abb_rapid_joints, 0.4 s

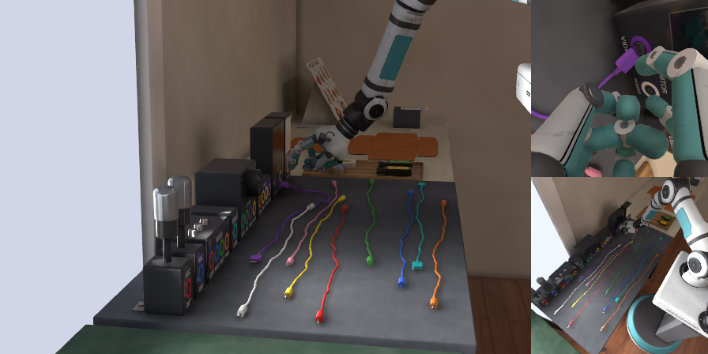R joints 37 64 90 -68 -27 108, 667 -332 66, 68 0 -73, 23 -95 21, 28, tips 0 10 128, 36 -12 147, 22 31 147, 14 -9 109, 21 8 85. Torso joints 813. Base. Camera 361 1780 519, 19 -96 -21, -98 -19 0
MoveAbsJ [37.4,64.3,89.9,-67.5,-26.9,107.7], vmax, fine, tool0;
g_MoveTo 28.0;
Set_thumb [0.0,10.5,128.3];
Set_index [36.5,-12.0,146.5];
Set_middle [22.4,31.3,146.9];
Set_ring [14.5,-9.0,109.4];
Set_little [21.2,7.7,85.0];
Set_torso [812.7];
Set_base [0.0,0.0,0.0];

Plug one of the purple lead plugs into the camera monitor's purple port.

MoveAbsJ [40.0,68.4,85.5,-73.8,-34.4,106.5], vmax, fine, tool0;
g_MoveTo 43.0;
Set_thumb [0.0,28.1,100.0];
Set_index [36.6,-12.1,146.5];
Set_middle [22.4,31.5,146.9];
Set_ring [12.4,-16.7,93.7];
Set_little [19.7,6.0,93.3];
Set_base [0.1,0.0,0.0];
